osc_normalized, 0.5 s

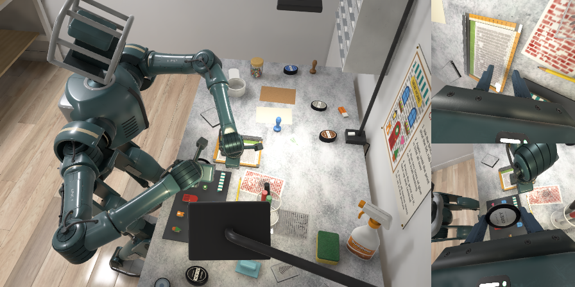R 393 -177 212, -1 70 -71, 100 0 -1, 69. L 475 22 43, 0 47 -88, 1 -88 -47, 40. Base. Camera 590 -864 1086, -14 67 -73, 98 19 -2

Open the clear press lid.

[0.000, 0.000, 0.000, 0.000, 0.000, 0.000, -0.13, 0.004, 0.052, -0.071, 0.002, 0.004, 0.002, 0.27, 0.000, 0.000, 0.000]
